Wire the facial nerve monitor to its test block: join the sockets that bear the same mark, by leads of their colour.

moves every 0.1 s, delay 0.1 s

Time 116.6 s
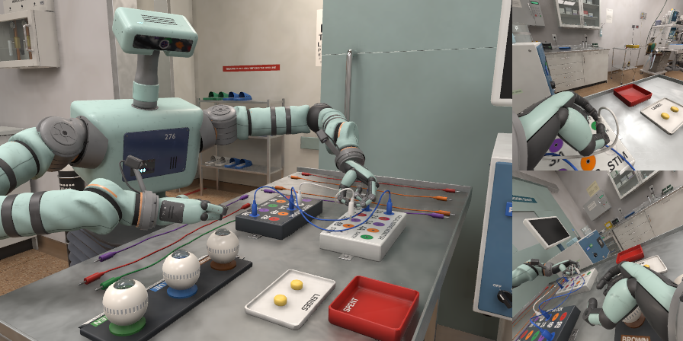C513 R483561429554521581583505444011t515523591i515555591m505537562e366557403 L550567445456572447423499564001t515470591i515451592m506462553e549532557

hold
hold
hold
R503496504497498501500t500499500i500502501
R508493507494496503500
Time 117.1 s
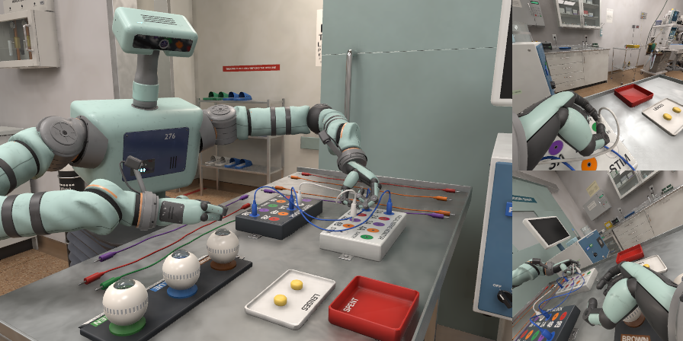C513 R484561429553523582583504445011t515523591i515556591m505537562e367556403 L550567444456572447423499563001t515470591i515451592m506462553e549532557

R513492510492495505500
R517491512489493506500
R519490515487492506500
R521491516486491506500
R522492518486491506500
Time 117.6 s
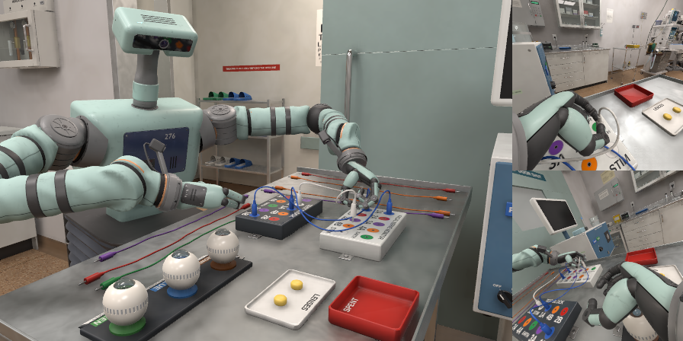C513 R492558435540542581589503454012t515522591i515557592m505537562e383547398 L551568444456572447423499563001t515470591i515451592m506462553e549532557

R523493518486491505500
R524496519485491504500
R525498520485492504500
R526500520485492504500
R527502521485492503500
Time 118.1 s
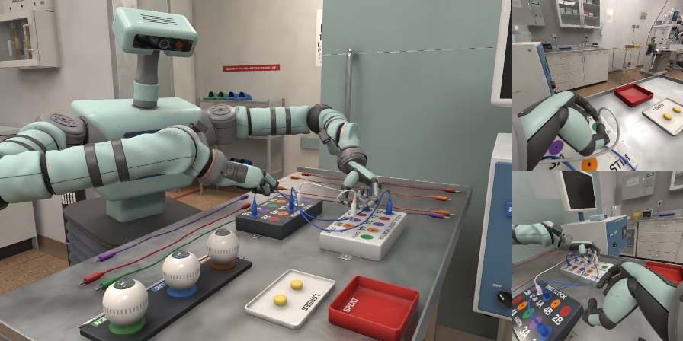C513 R505558445521566572595502470012t515522591i515557592m505537562e406538399 L551568444456572447423499563001t515470591i515451592m506462553e549532557

R528505523485492503500
R528508523485492502500
R525511521487493501500
R521512517490494500500
R514511512493496500500
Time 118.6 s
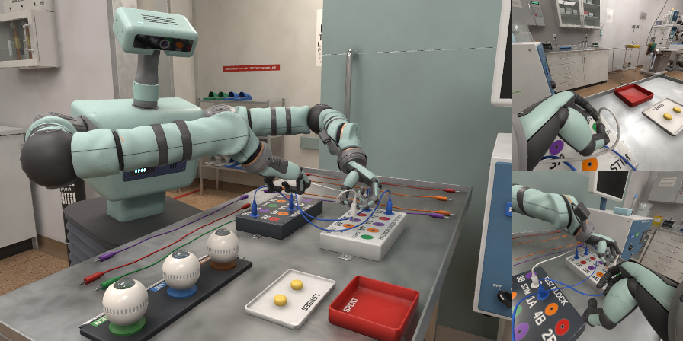C513 R521563456508584554599501485012t515522591i515557592m505537562e427533407 L551568445456572447423499563001t515470591i515451592m506462553e549532557

R508509508495498500500
R503504504
hold
hold
hold
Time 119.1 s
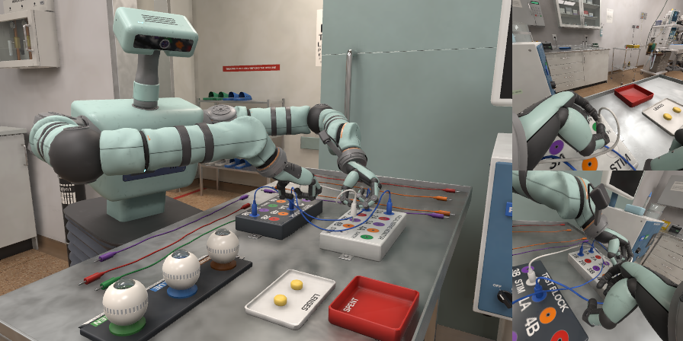C513 R524567458506587549599500488012t515522591i515557592m505537562e430533409 L551568445456572447423499563001t515470591i515451592m506462553e549532557

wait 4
R498501502
R498505504
R499508506
R499509507
R499509507
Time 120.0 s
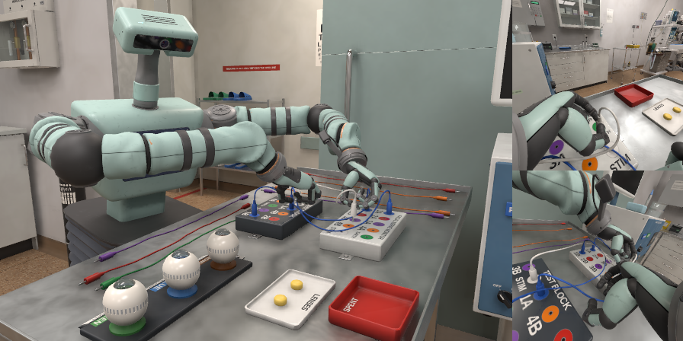C513 R524571460506587549599500488012t515522591i515557592m505537562e431535410 L551568445456572447423499563001t515470591i515451592m506462553e549532557

R499508507
R498506506
R498503504
hold
R499499500
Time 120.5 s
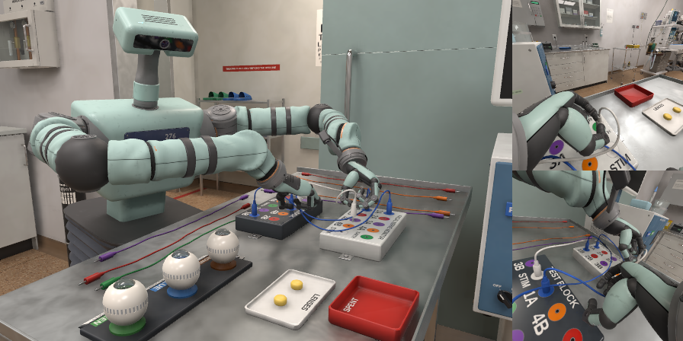C513 R525574463506587550599500488012t515522591i515557592m505537562e432536411 L551568445456572447423499563001t515470591i515451592m506462553e549532557

Rt500503500i500497500
R498499500t500505500i500494500
hold
Ri500494500
Ri501494500
Rt500501500i501494500
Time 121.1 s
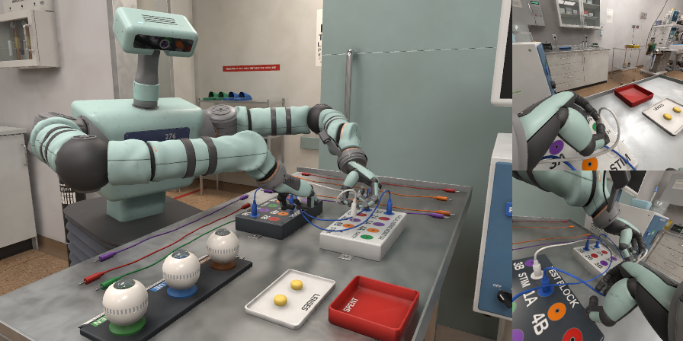C513 R524574463506587550599500488003t515527591i515548592m505537562e432537410 L551568445456572447423499563001t515470591i515451592m506462553e549532557

Rt500502500i501494499
Rt500503500i500495499
Rt500504500
Rt500504500i501496499
Rt500505500i501496499
